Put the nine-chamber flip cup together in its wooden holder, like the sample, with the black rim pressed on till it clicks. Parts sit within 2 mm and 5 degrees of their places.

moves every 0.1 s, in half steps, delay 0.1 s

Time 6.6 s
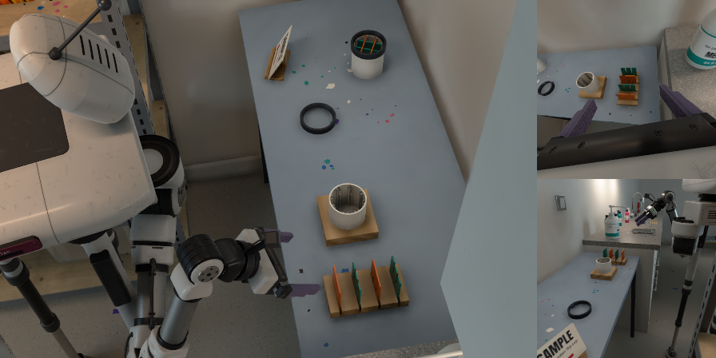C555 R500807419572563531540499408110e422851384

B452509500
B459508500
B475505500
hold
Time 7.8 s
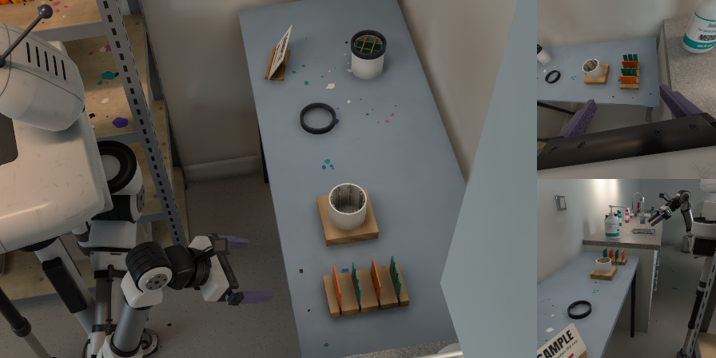C555 R479806415572563531540499408110e402851381

R551516518501532503500
R559518519501538503500
R565520521501542503500
R565520521502542501500
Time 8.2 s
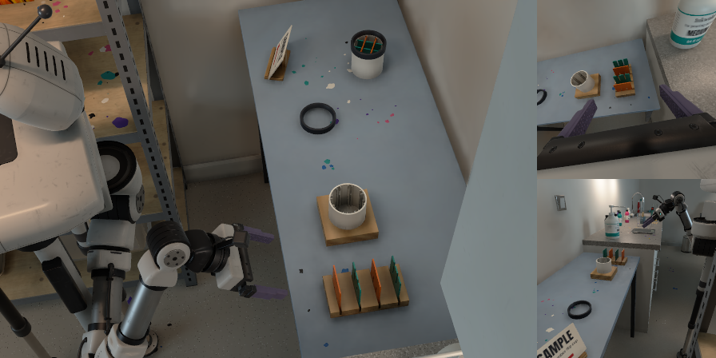C555 R490810419576564514518501402110e402846379

R562518522502542501500
R561518524502542501500
R562518522501544503500e553416486
R562518522501542503460e555402492
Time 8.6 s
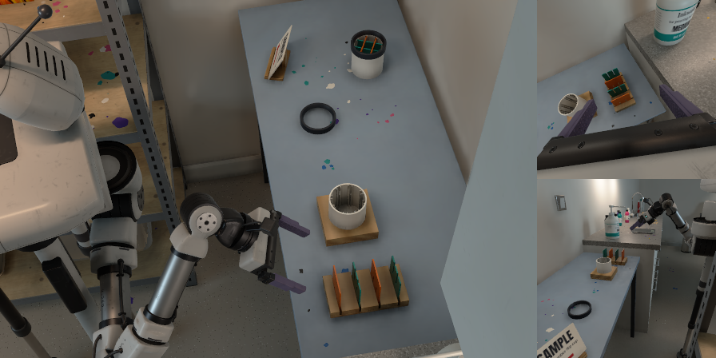C555 R502814423576565493488502401110e412837377

R560518522502542501460e555392498
R560520523502542501460e560384506
R560520523501542503500e565370519
R558518523501540503460e569374532
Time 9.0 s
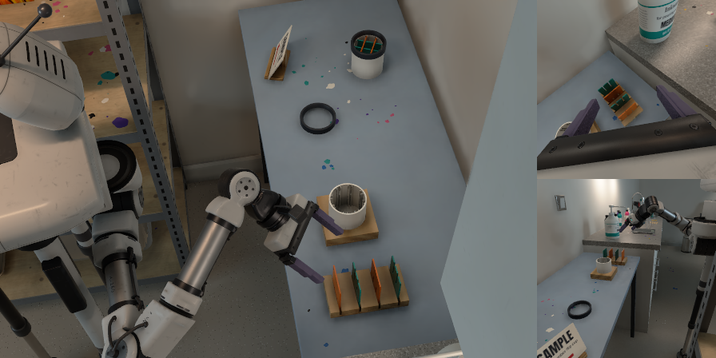C555 R515818428569567472460503409093e423816376

R557518525503540503460e573382544
R557518525504542501460e586410555
R557520525502542501473e597446560
R557524525501542503500e602474564
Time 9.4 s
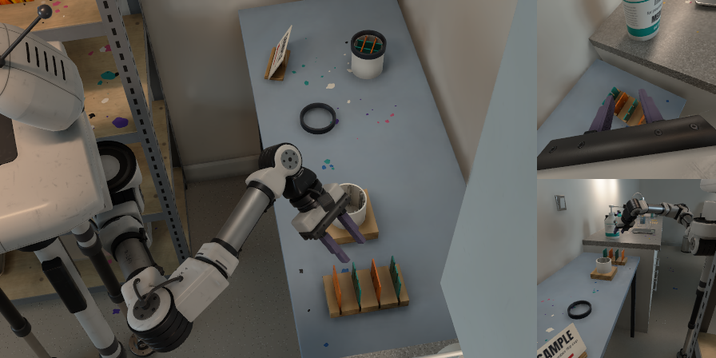C555 R526822432557568454435503424035e439793384

R553526523503540503500e589466569
R549528524503540503500e580470570
R545532522501542503500e577490567
R543540521501542503500e574498570
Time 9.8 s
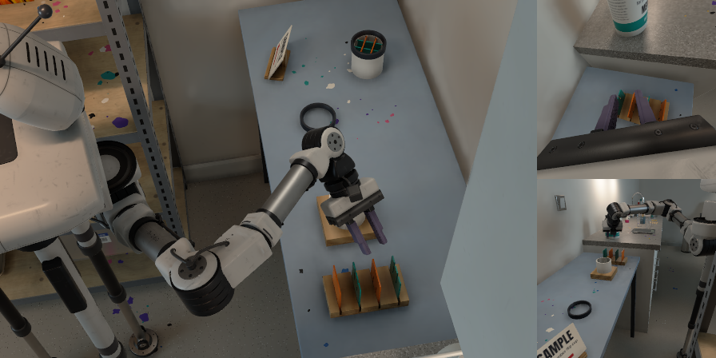C555 R537827437540570441416502446030e457786398

R539546520501540503500e565498571
R534546518501540503500e560506567
R528546517504538501500e552512559
R523542513504532501500e541508553
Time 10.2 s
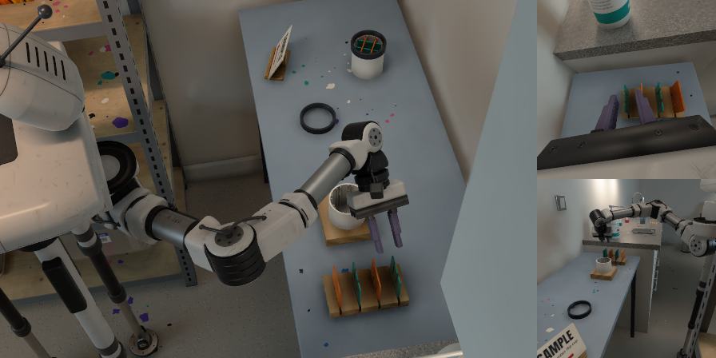C555 R545836440519571433404500473030e471787412

R514526508502520501500e522502532
R507510503
hold
R500502500
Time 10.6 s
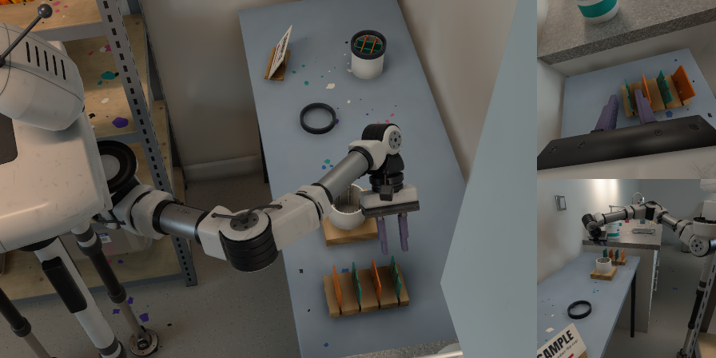C555 R547841442511572432401500485030e477788419

hold
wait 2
R503524486
R505548470500498500470
R506558464
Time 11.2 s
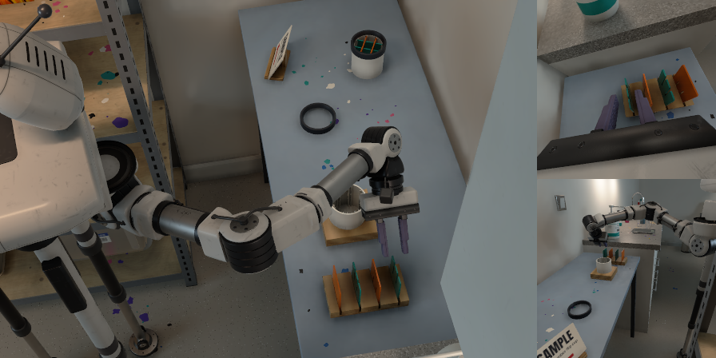C555 R547844440511572432401500484030e477788419

R505546470
R502526484
hold
hold
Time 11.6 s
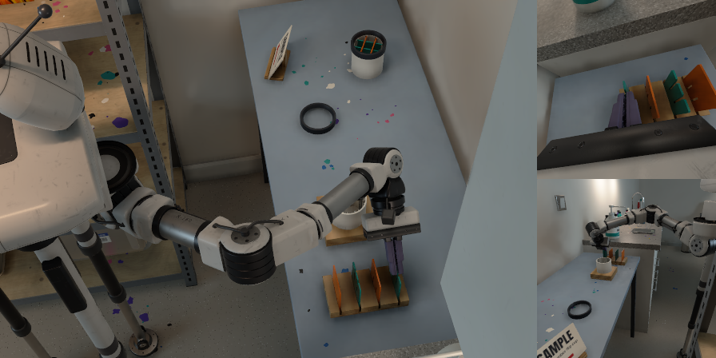C555 R548852435512572432401500484002e476793415

hold
R501502498
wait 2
R500478500
R499452502
R498422506
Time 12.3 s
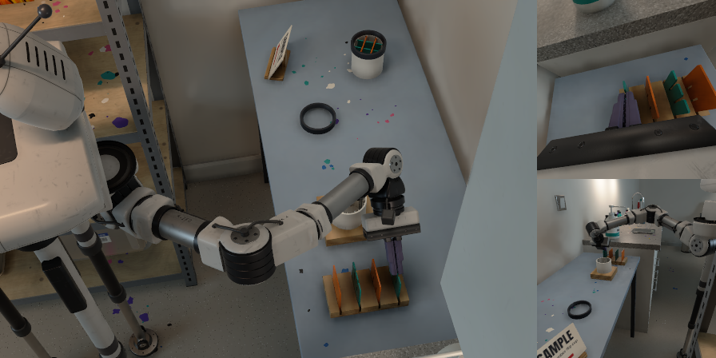C555 R548851435511572432401500484001e476792415

R492410514
R484410535
R475420557
R467444577
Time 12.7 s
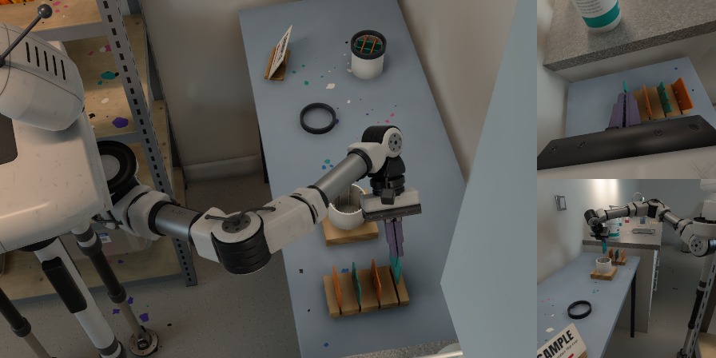C555 R547834438512572432401501484001e474784417

R460468590
R458490595e515476549
R457500599e514470557
R457506599e513470561
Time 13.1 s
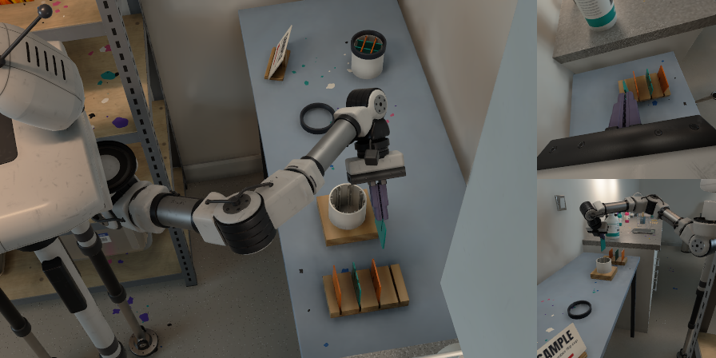C555 R540826453512572432401500483001e476779425

R457508597e512474563
R462506586e511478558
R468504569e509484549
R481502542
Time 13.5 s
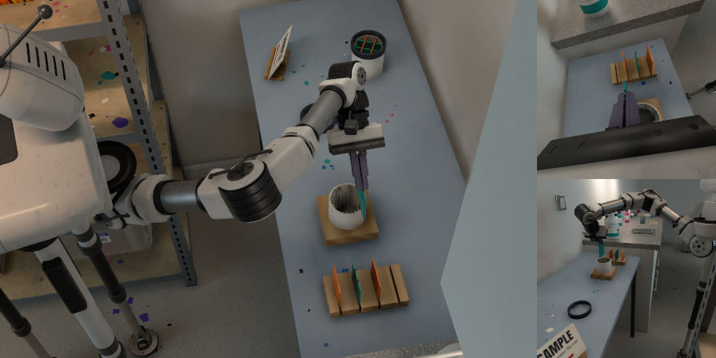C555 R532827472512572432401500484001e478773437

R493502519
R499500504
R499500502
hold
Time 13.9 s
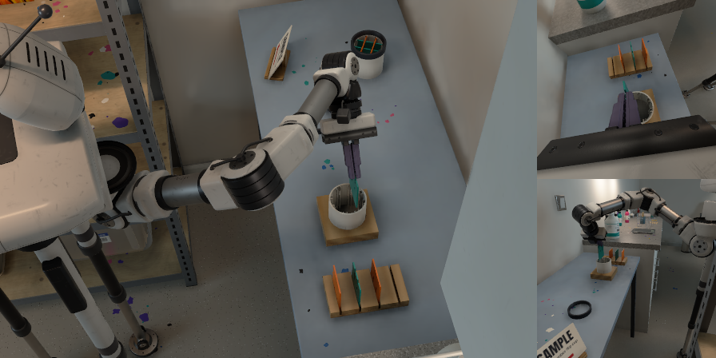C555 R528828480511572432401500484001e479772441

hold
hold
R500508500
R502518501
R502522501
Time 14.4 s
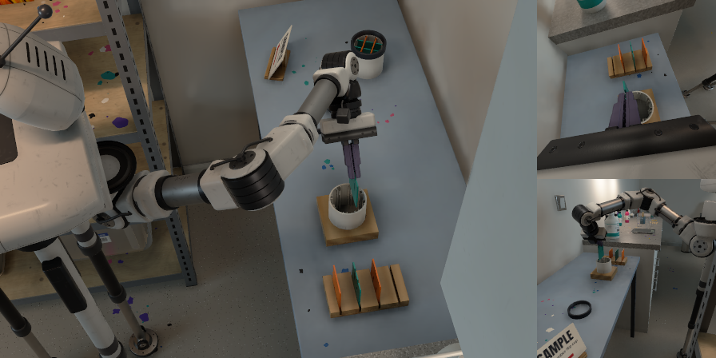C555 R528828480511572432401500484001e479772441

R502524501
R500532500
R500542500
R500554500
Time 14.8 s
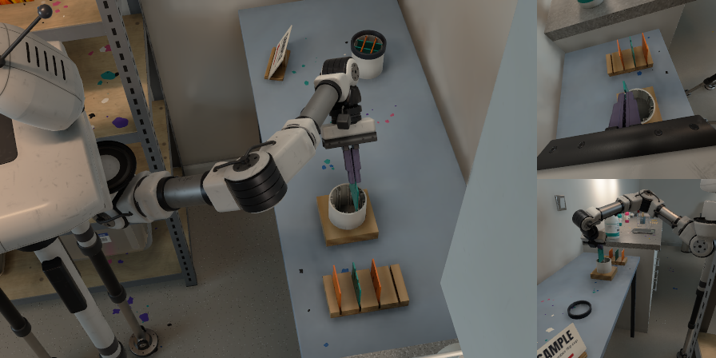C555 R528832480511572432401500484001e481775441

R501560503
R500562500
R500558500
R500546500
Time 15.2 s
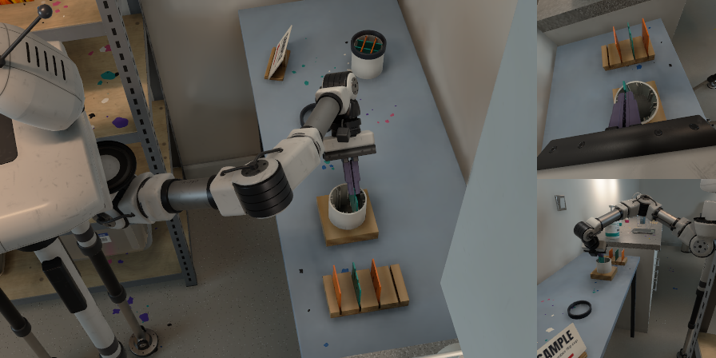C555 R529843480511572432401500484001e483780442

R500530500500500500510
R500514500
hold
hold
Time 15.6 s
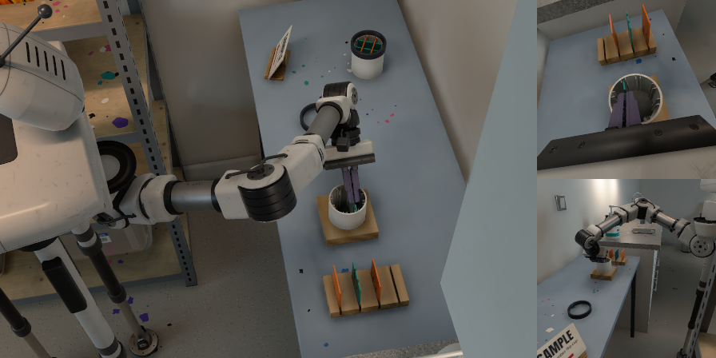C555 R528851480511572432401500484002e485784442

hold
hold
R500496500
R501472498
R499448491
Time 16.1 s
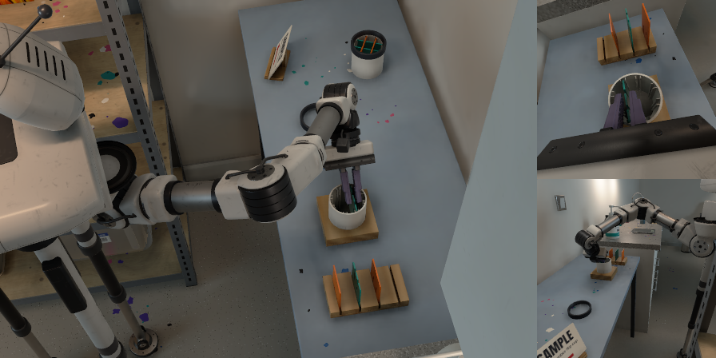C555 R528852480511572432401500484011e485784442

R498442456503500499500
R496458419503500499518
R496482391502500501500
R495502386502500501500
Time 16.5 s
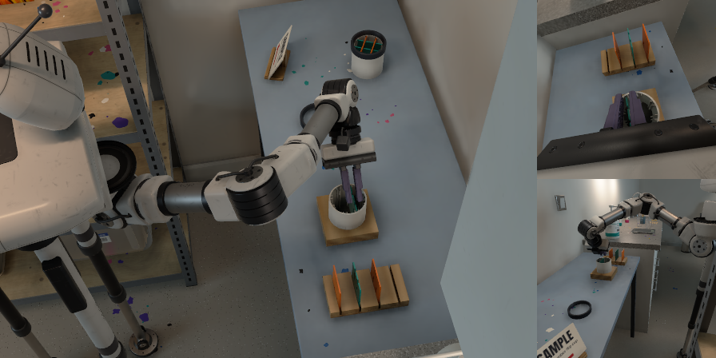C555 R528842472512573433401501484011e479777435

R497514383502500501500
R496516385502500501500
R496514395
R495510414502500501500e460514439
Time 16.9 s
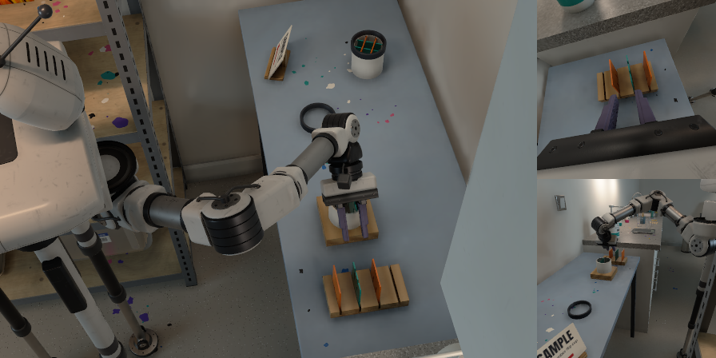C555 R527844449511574434401501484029e469774418

R497506447e477524454
R499504476e493526474
Re501514492
hold
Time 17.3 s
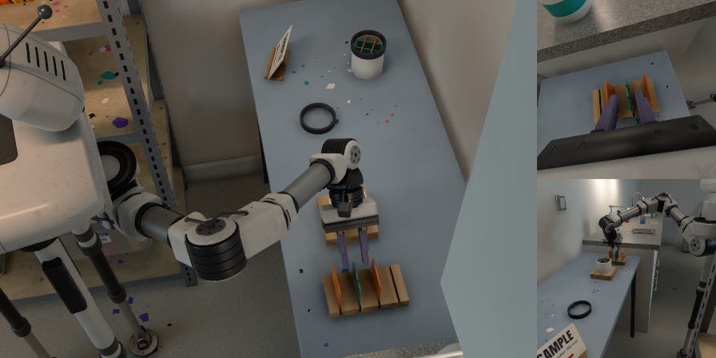C555 R527845437511575435401500484029e464778409

R501500498
hold
hold
hold
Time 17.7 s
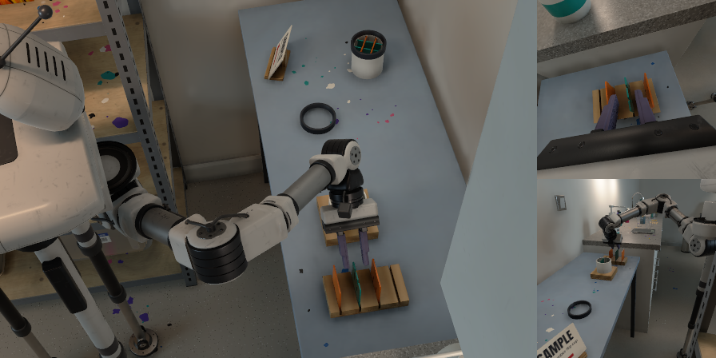C555 R527845437511575434401500484029e464778408

R499512491
R501524481499502502470
R502534473
R503532475
R501520486
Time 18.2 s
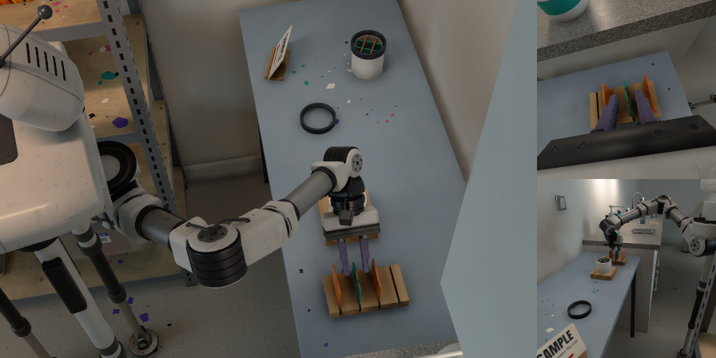C555 R527849433510574434401499484029e464780407

R500506496
R500500500
hold
hold
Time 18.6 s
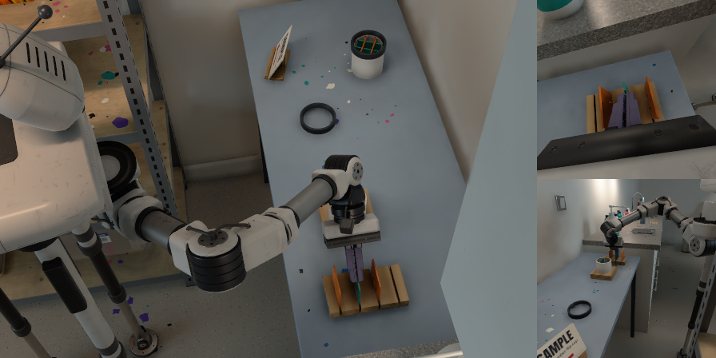C555 R527852432510575434401500484002e463782406

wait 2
R500478500
R499452502
R498424506
R497412514
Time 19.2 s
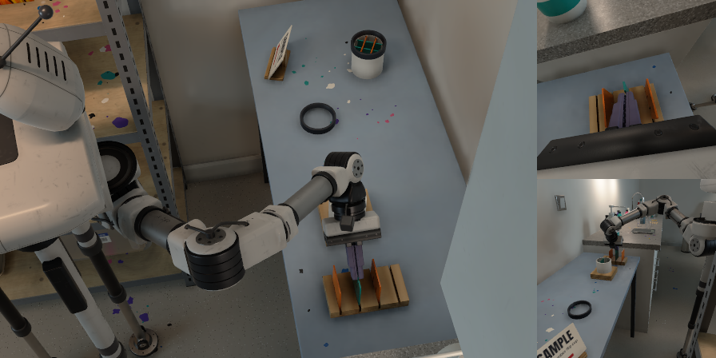C555 R527848432510575434401500484001e462779406

R497412535
R494422558
R491446582
R490468595
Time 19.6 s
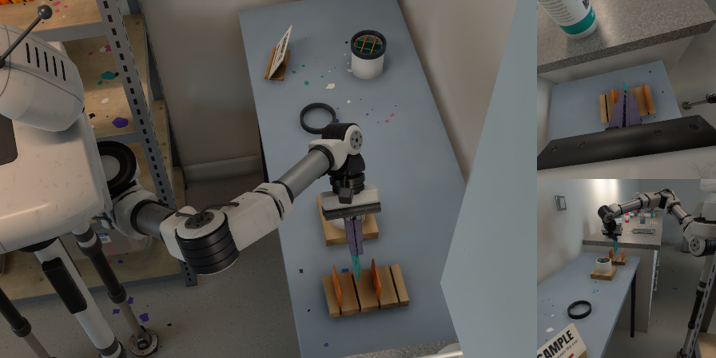C555 R526831438510575434401500484001e461771411

R489490603500500500500
R489502605
R489510605
R489510603
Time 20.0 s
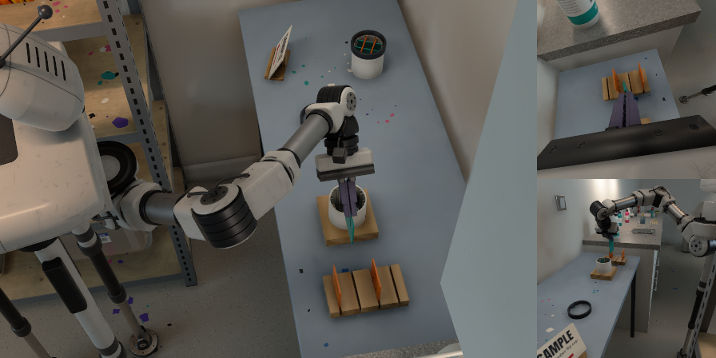C555 R524827458510574434401500484001e469770422

R490508591
R492506574
R496504543
R498502521
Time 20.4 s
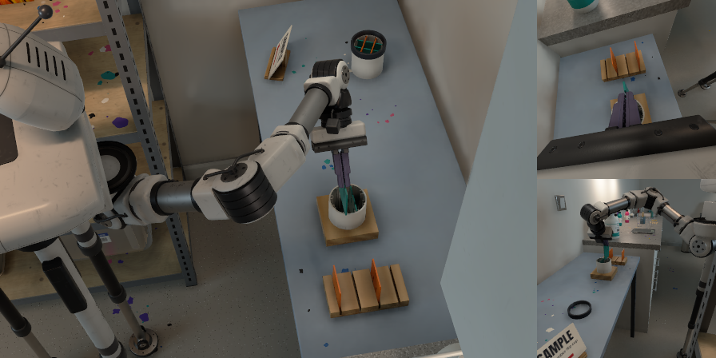C555 R522828476510574434401500485001e476771435

hold
hold
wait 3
R500510500501500498500
R501520498
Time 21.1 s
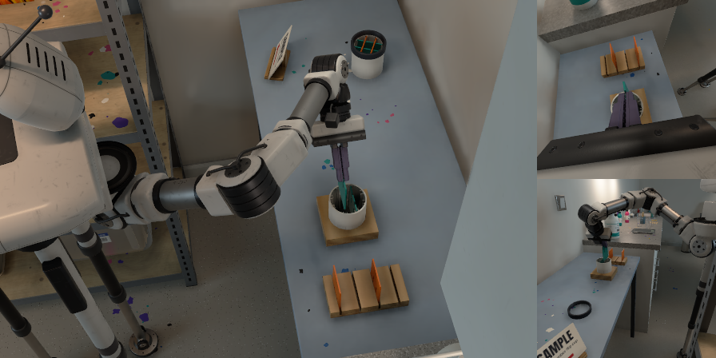C555 R522829479510575434401500485001e477772437

R501528498
R501534498
R500550500
R502564501
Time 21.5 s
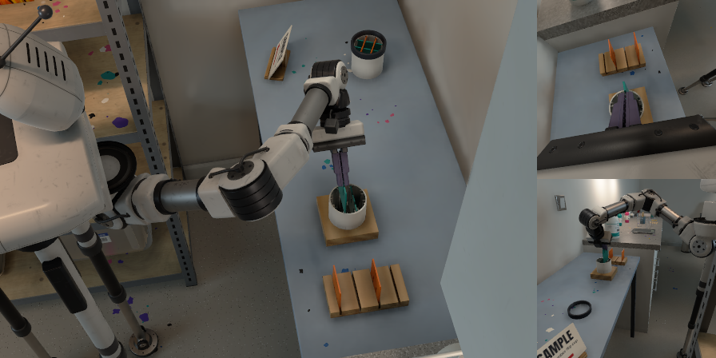C555 R522834479511575434401500485001e478774437

R502572501
R500568500
R500554500
R500536500500498500510
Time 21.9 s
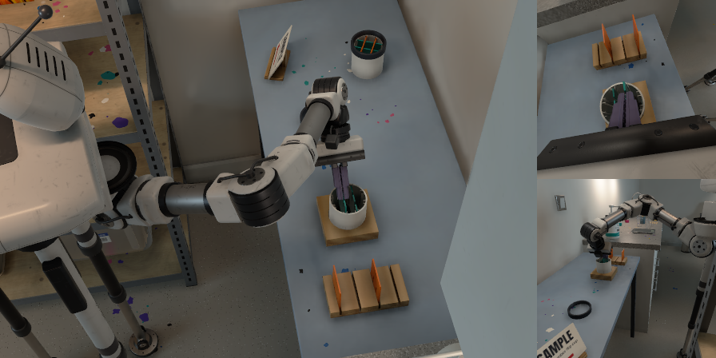C555 R522846479510575434401500485001e482780437

R500518500
hold
R500504500
hold
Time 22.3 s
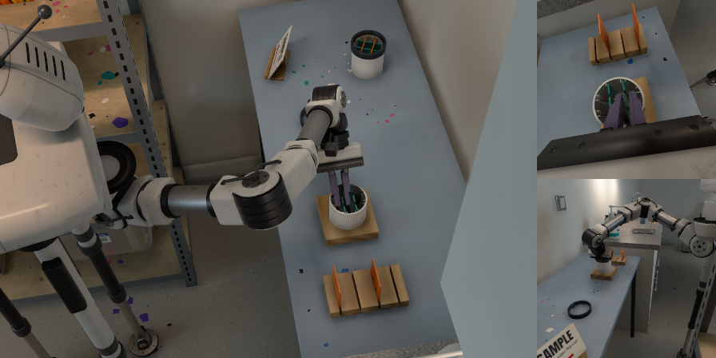C555 R522852479511574434401500484011e483782437

hold
hold
R501472498
R504446491
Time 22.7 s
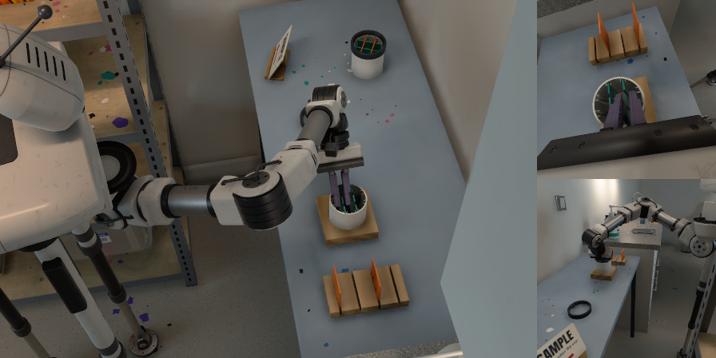C555 R522852479511575434401500484011e483782437

R514440460500502500500
R526456424500502500518
R536482398
R539502391497500501500
